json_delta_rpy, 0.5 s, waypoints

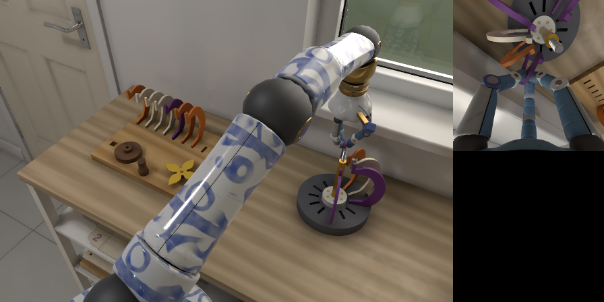R 680 -97 165, 4 -3 -100, -23 97 -4, 1, tips 0 -12 146, 5 4 146, -5 5 144. Base. Camera -81 -254 816, 62 39 -68, 52 -85 -2

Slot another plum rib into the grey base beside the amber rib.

{"arm": {"position": {"x": 1.3, "y": 1.2, "z": -11.7}, "rotation": {"roll": -0.2, "pitch": 0.8, "yaw": 0.0}, "grip": 0.12, "thumb": {"thumb_x": 0.0, "thumb_y": 21.3, "thumb_z": -12.3}, "index": {"index_x": -22.8, "index_y": -14.7, "index_z": -19.2}, "middle": {"middle_x": 20.9, "middle_y": -13.9, "middle_z": -17.4}}}
